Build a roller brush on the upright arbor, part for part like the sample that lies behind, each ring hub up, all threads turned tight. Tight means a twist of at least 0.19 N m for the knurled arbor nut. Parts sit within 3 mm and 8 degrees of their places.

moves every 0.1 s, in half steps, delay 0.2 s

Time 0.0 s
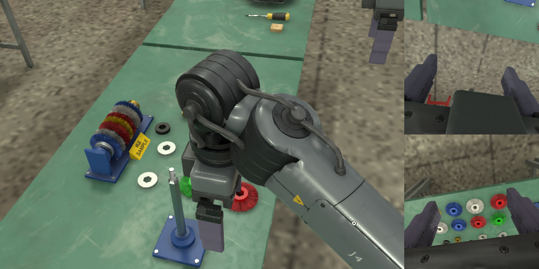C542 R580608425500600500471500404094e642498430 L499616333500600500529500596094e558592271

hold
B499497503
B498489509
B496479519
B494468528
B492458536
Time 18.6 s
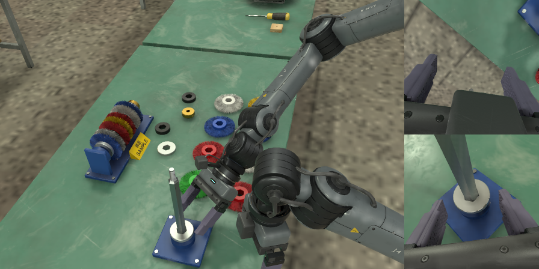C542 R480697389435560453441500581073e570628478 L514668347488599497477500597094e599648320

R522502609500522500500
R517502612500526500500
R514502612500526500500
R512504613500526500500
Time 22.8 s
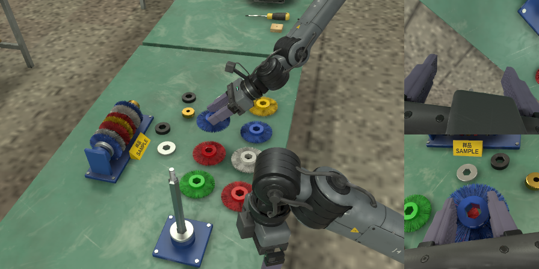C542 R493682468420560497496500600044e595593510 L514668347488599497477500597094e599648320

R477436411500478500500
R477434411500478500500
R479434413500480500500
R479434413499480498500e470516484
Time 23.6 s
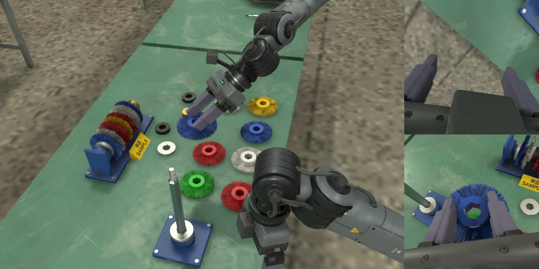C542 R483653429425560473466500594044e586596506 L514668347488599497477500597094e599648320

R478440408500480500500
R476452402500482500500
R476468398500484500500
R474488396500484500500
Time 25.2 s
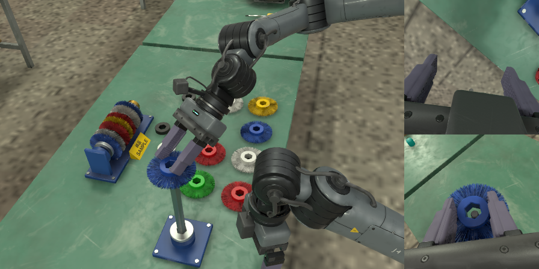C542 R472643383436560452440500580044e559611478 L514668347488599497477500597094e599648320

R500532500
R500542500
R500556500
R500570500
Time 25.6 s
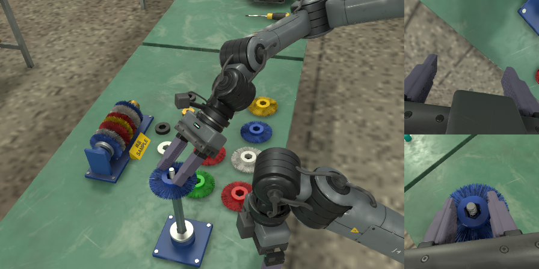C542 R472651383436560452440500580044e561615478 L514668347488599497477500597094e599648320

R500578500
R501580502
R500580500
R500580500
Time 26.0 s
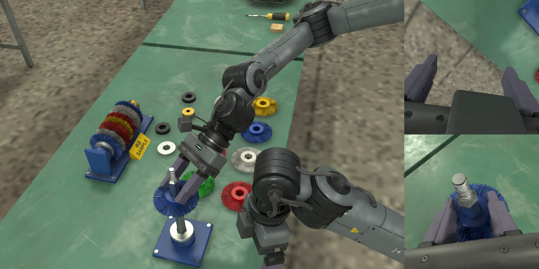C542 R472667383436560452440500580044e563620477 L514668347488599497477500597094e599648320

R500580500
R500572500
R501564502
R500546500
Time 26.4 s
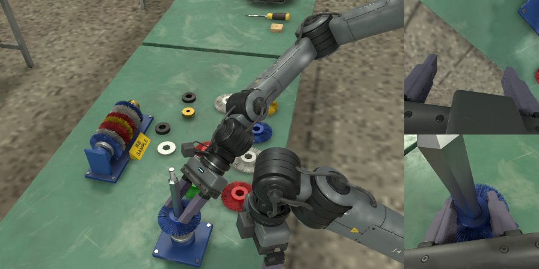C542 R472685383436560452440500580044e565626474 L514668347488599497477500597094e599648320

R500532500500500500517
R500514500
hold
hold
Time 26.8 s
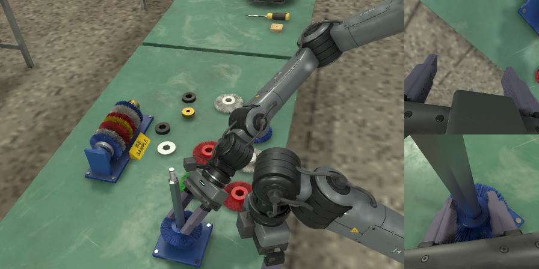C542 R472694383436560452440500580044e566630471 L514668347488599497477500597094e599648320

hold
R500500500
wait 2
R519494514
R540488530500500500503
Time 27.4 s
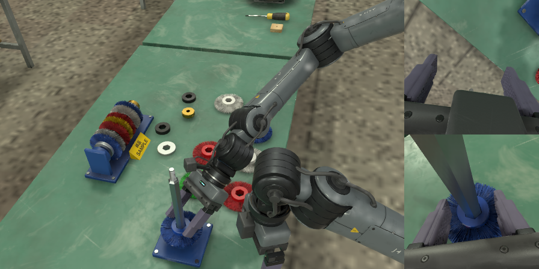C542 R472694383436560452440500580061e566630471 L514668347488599497477500597094e599648320

R560486551
R570484563500496500500
R569492576500492500500
R564502585500488500500
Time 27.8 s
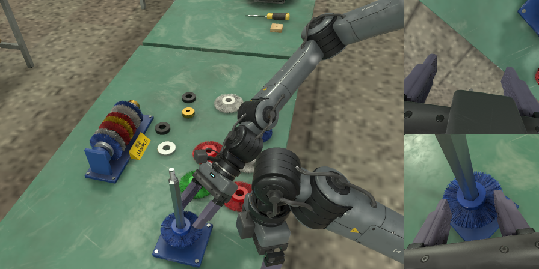C542 R480692389436560452440500580061e571628479 L514668347488599497477500597094e599648320

R557508590500486500500
R555512591500484500500
R554514592500482500500
R554514592500482500500
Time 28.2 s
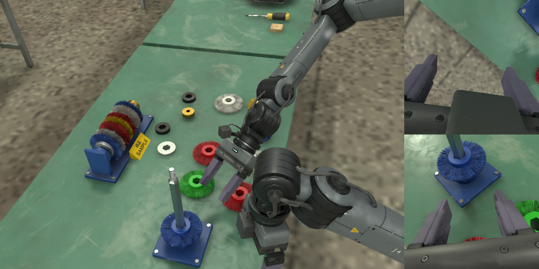C542 R494692407440560448434500575063e582617496 L514668347488599497477500597094e599648320

R554514592500484500500
R555514593499484498500
R554514592499484498500
R551514588500484500500
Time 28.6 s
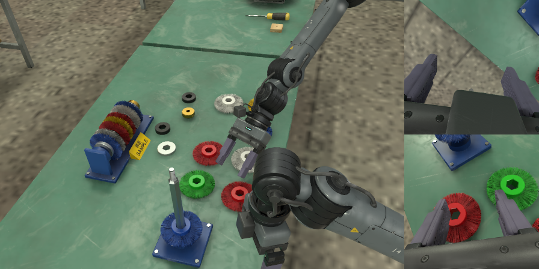C542 R506694428447560441425500566064e590605505 L514668347488599497477500597094e599648320

R543512573500486500500
R533508555500490500500
R518504529
R506502508500498500500
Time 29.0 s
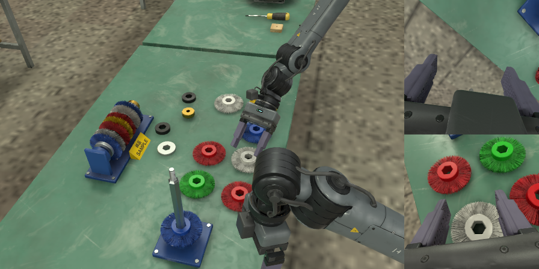C542 R518697446455560435418500557064e595595509 L514668347488599497477500597094e599648320

hold
R499500498
R497502499
R497518495
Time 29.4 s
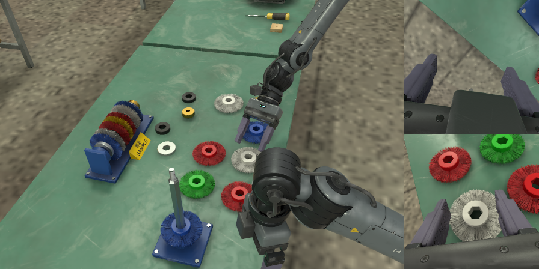C542 R520698450456560433416500555064e596594510 L514668347488599497477500597094e599648320

R494534492500498500500
R496538491
R497532495500500500473
R499522498
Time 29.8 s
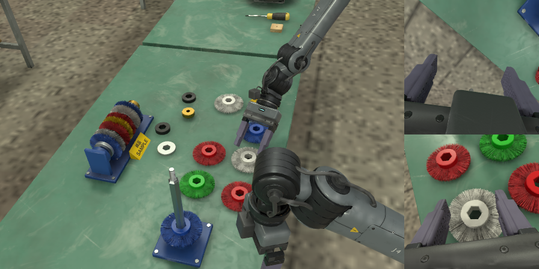C542 R519701449457560433416500554064e595598509 L514668347488599497477500597094e599648320

R500512500
hold
hold
R500500500500500500486
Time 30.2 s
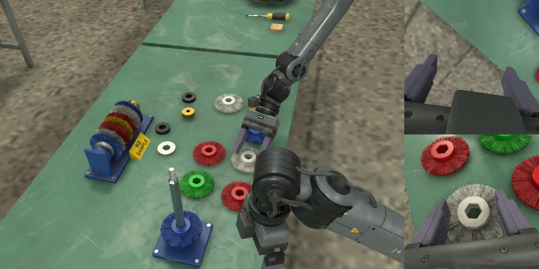C542 R519707448457560433416500554062e594602507 L514668347488599497477500597094e599648320

hold
R500496500
R499478498
R495454496
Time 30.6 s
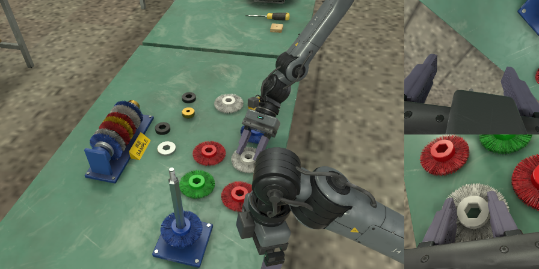C542 R519707448457560433416500554044e594603507 L514668347488599497477500597094e599648320

R485434481500506500500
R473422465500510500500
R464420452500514500500
R460422445498516501500
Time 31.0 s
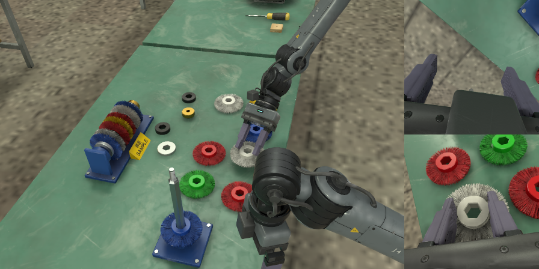C542 R517698447455560434417500556044e595596509 L514668347488599497477500597094e599648320

R459422444498518501500
R459424444500518500500
R457424442500516500500
R457424442500516500500
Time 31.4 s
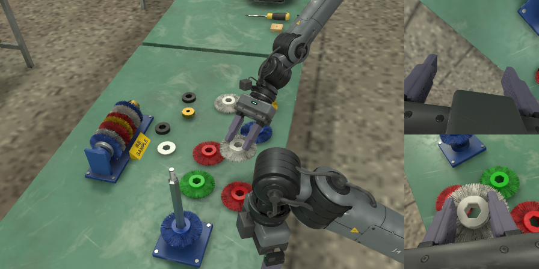C542 R509681435448560440424500566044e595591510 L514668347488599497477500597094e599648320

R459424444500518500500
R459424444500518500500
R459424444500518500500e462522480
R459424444500518500500
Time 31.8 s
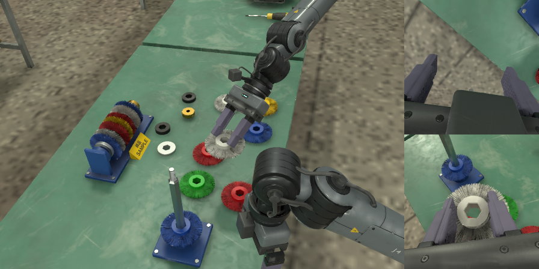C542 R500664423440560447434500575044e591593509 L514668347488599497477500597094e599648320

R459424444500516500500
R457428442500516500500
R453440435500518500500
R449456426500518500500
